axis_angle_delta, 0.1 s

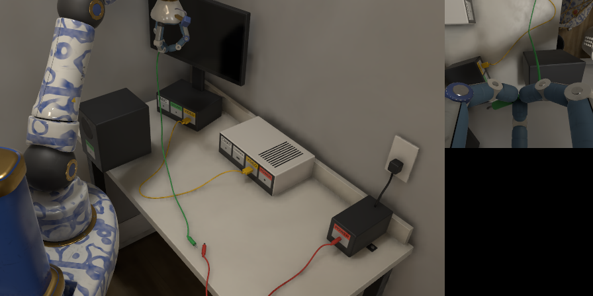R 538 -163 377, -6 4 -100, -20 98 5, 4, tips 0 -10 133, 8 5 132, -8 6 134. Base. Camera -695 -415 1000, 79 5 -61, 10 -99 4

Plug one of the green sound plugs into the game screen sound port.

position: 0.0 0.0 0.0; rotation: 0.67 -0.73 0.13 0.1; gripper: 0.0; thumb: 0.0 0.2 -0.1; index: 0.0 0.1 0.0; middle: 0.3 -0.3 -0.2
